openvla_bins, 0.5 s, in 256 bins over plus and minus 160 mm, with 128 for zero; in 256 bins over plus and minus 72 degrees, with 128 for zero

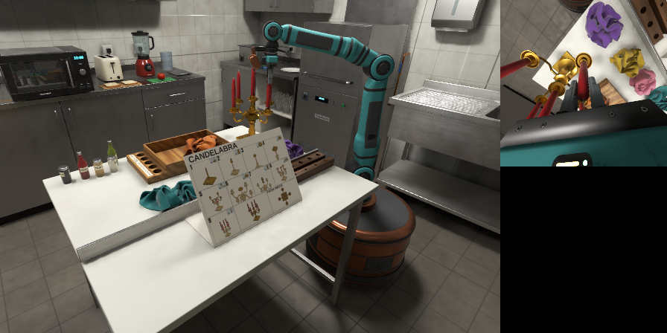R 94 -420 1441, -2 88 47, 16 47 -87, 20. Base. Camera 663, 2 -88 -47

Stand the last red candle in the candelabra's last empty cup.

128 136 133 128 128 128 0 128 128 128
